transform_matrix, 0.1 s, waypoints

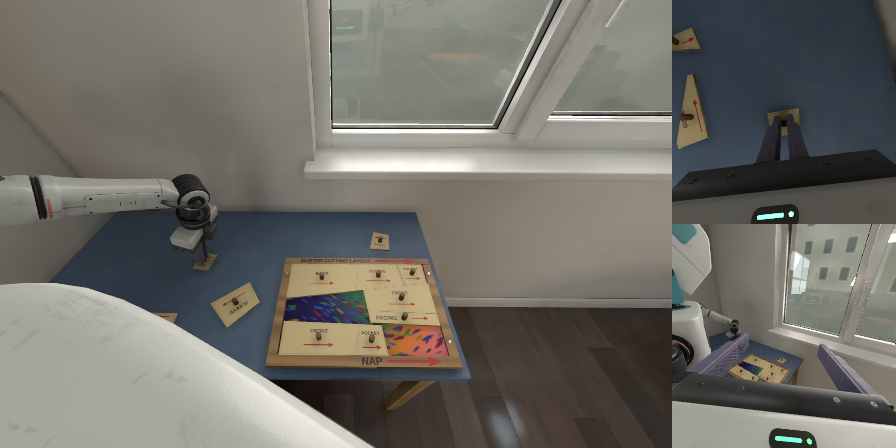R 254 -394 523, 58 80 -13, 80 -59 -8, 128. L 336 567 28, -10 29 -95, 94 33 0, 12. Base. Head 26 46. Camera 142 36 587, 62 31 -72, 44 -90 0
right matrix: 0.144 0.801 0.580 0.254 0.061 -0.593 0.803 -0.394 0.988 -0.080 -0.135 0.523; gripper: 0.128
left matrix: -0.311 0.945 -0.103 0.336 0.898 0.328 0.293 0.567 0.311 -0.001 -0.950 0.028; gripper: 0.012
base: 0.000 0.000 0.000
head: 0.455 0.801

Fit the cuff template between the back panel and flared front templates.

left matrix: -0.300 0.948 -0.101 0.336 0.901 0.317 0.296 0.562 0.313 -0.002 -0.950 0.062; gripper: 0.000
head: 0.453 0.799
